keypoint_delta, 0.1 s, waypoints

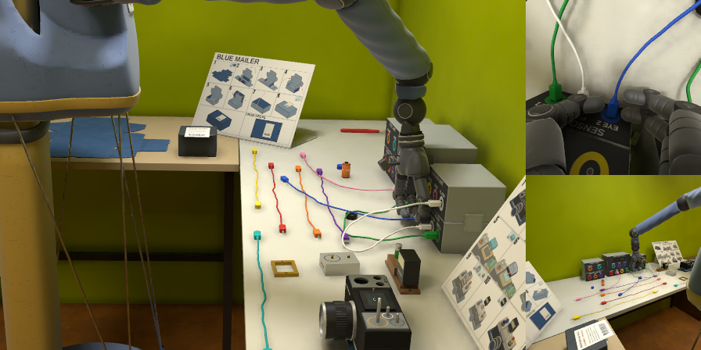R 384 611 1568, 11 98 -19, -16 20 97, 24, tips 0 -24 159, 15 23 160, -15 23 160. Base. Camera 640, 1 31 95, 100 -3 0

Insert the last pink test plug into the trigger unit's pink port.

R498487502501499496499501505t500499501i500501500m500501500 B500500500
